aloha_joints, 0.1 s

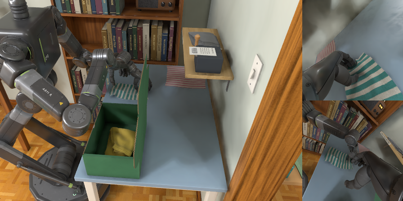R joints 59 29 -64 121 58 -70 15, 367 33 954, 3 8 -100, 40 91 9, 65, tips 15 7 124, 21 87 125, 4 87 126, -13 87 121, -27 89 109. L joints 16 22 -23 103 15 -71 19, 484 179 775, 2 0 -100, -99 15 -2, 33, tips 15 -24 124, 21 -72 125, 4 -73 125, -12 -72 121, -28 -74 109. Torso joints 310. Base. Camera 526 -984 1623, 1 78 -62, 100 0 1
[0.282, 0.385, -0.408, 1.802, 0.256, -1.232, 0.333, 0.35, 0.015, -0.024, 0.124, 0.021, -0.072, 0.125, 0.004, -0.073, 0.125, -0.012, -0.072, 0.121, -0.028, -0.074, 0.109, 1.025, 0.499, -1.117, 2.108, 1.013, -1.224, 0.261, 0.68, 0.015, 0.007, 0.124, 0.021, 0.087, 0.125, 0.004, 0.087, 0.126, -0.013, 0.087, 0.121, -0.027, 0.089, 0.109, 0.310, 0.000, 0.000, 0.000]

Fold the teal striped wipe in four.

[0.280, 0.386, -0.408, 1.800, 0.257, -1.233, 0.333, 0.44, 0.015, -0.018, 0.124, 0.021, -0.075, 0.126, 0.004, -0.075, 0.126, -0.012, -0.076, 0.121, -0.028, -0.077, 0.109, 1.026, 0.499, -1.117, 2.107, 1.013, -1.224, 0.261, 0.68, 0.014, 0.006, 0.125, 0.021, 0.087, 0.125, 0.004, 0.087, 0.126, -0.013, 0.087, 0.121, -0.027, 0.090, 0.109, 0.310, 0.000, 0.000, 0.000]
